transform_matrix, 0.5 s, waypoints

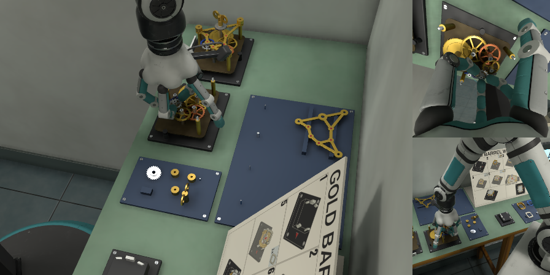R 505 2 55, 0 0 -100, -91 -41 0, 20, tips 0 -18 132, 94 -30 143, 11 14 132, -10 15 132, -94 -31 143. Base. Camera 421 -609 711, 14 61 -78, 95 -30 -6
matrix: 0.411 -0.912 -0.005 0.505 -0.912 -0.411 -0.002 0.002 0.000 0.005 -1.000 0.055; gripper: 0.020; thumb: 0.000 -0.018 0.132; index: 0.094 -0.030 0.143; middle: 0.011 0.014 0.132; ring: -0.010 0.015 0.132; little: -0.094 -0.031 0.143
base: 0.000 0.000 0.000

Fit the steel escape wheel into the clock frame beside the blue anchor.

matrix: 0.411 -0.912 -0.004 0.504 -0.912 -0.411 -0.002 0.002 0.000 0.005 -1.000 0.054; gripper: 0.025; thumb: 0.000 -0.021 0.132; index: 0.098 -0.032 0.140; middle: 0.013 0.017 0.132; ring: -0.013 0.017 0.132; little: -0.098 -0.032 0.140
